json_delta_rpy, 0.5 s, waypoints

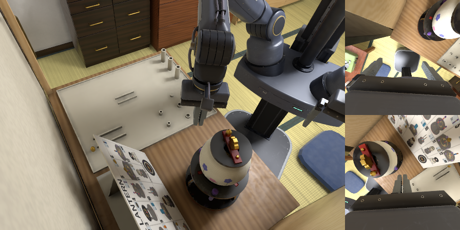R 581 -188 315, 11 7 -99, 53 -85 0, 3. L 430 117 339, 0 0 -100, 0 -100 0, 110. Base. Camera 954 -69 861, -51 -28 -81, -55 83 7

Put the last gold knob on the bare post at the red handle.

{"right": {"position": {"x": 66.9, "y": -159.3, "z": -91.4}, "rotation": {"roll": 6.1, "pitch": -10.3, "yaw": -21.0}, "grip": 0.32}, "left": {"position": {"x": 0.1, "y": -0.1, "z": 0.0}, "rotation": {"roll": 0.0, "pitch": -0.1, "yaw": 0.0}}}
